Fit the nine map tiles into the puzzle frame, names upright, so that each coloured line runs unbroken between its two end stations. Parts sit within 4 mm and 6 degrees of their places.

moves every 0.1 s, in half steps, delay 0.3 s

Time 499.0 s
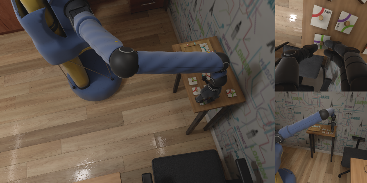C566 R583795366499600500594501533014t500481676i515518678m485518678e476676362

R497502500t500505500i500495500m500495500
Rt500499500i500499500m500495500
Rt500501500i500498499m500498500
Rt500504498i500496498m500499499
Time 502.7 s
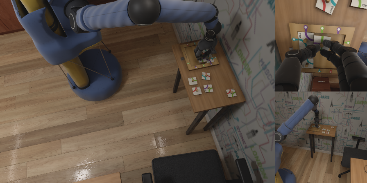C566 R587791440500600500402500479002t500487677i515513678m485509677e496648402

R497504497
R497504500
R497504500
R499504501
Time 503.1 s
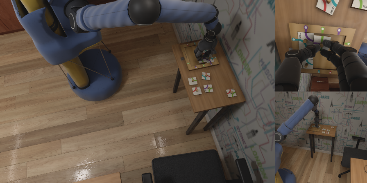C566 R587792439500600500403500476002t500487677i515513678m485509677e496649402

R500504500
R501504499
R503504497
R501502499i500497499
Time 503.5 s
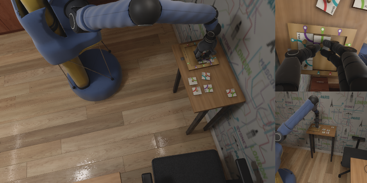C566 R588794439500600500403500477002t500487677i515513678m485509677e497650402

R500500500t500501500i500499500
Rt500499500i500501500m500501500
R497498500t500497500i500502500m500503500
Rt500496500i500503500m500504500
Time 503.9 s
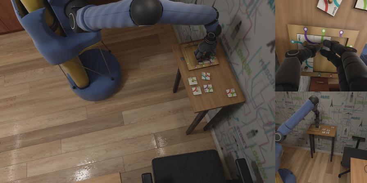C566 R588795439500600500403500477002t500487677i515514679m485509677e497650402

Rt500495500i500504500m500505500
Rt500495500i500506500m500507501
Rt500497500
R499494501i500504500
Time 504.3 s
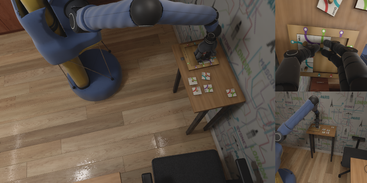C566 R588795438500600500403500477009t500483677i515516679m485512677e497650402

R499484501i500503499m500502500
R497472500i500500499
R500462497i500498500m500501500
R506462489
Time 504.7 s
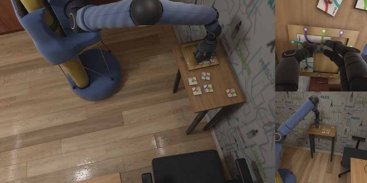C566 R588794438500600500403500477017t500480677i515521678m485518678e497650402

R516474473
R528488454
R541496433
R553496416
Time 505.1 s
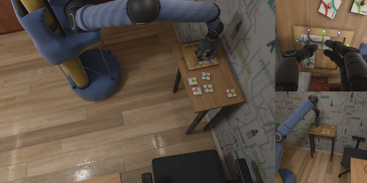C566 R590788436500600500403500476016t500480677i515519678m485518678e495647402

R559496405
R561498402
R563496401
R564496402
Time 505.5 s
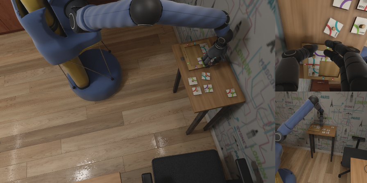C566 R601788419499600501403500476016t500480677i515519678m485518678e499651402

R561496402
R558496408
R550496422
R539498437
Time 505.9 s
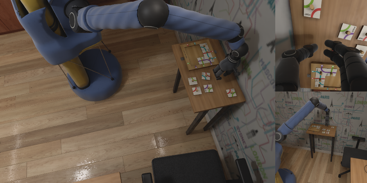C566 R615788398499600501403499476016t500480677i515519678m485518678e506658405

R526508455
R516516471
R506512486
hold
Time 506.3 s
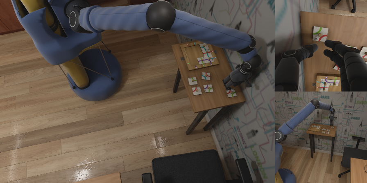C566 R624789384499600501403500476016t500480677i515519678m485518678e513666407

hold
hold
R496504501
R497514500
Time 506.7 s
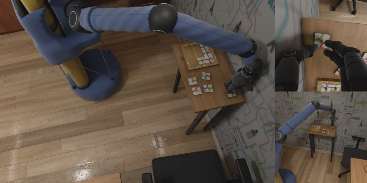C566 R626791382500600500403500476016t500480677i515519678m485518678e514667407

R497518500
R499518501t500505500i500496500m500496500
R497514503t500506500i500495500m500495500
R496510501t500506500i500495500m500495500
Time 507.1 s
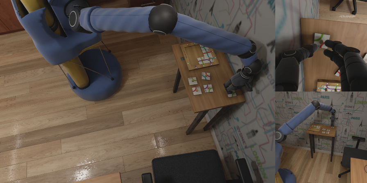C566 R625794382500600500403500476016t500480677i515519678m485518678e515669407

R497504500t500506500i500495500m500495500
R497502500t500506500i500495500m500495500
Rt500500499i500499500m500495500
Rt500502499i500498499m500499500
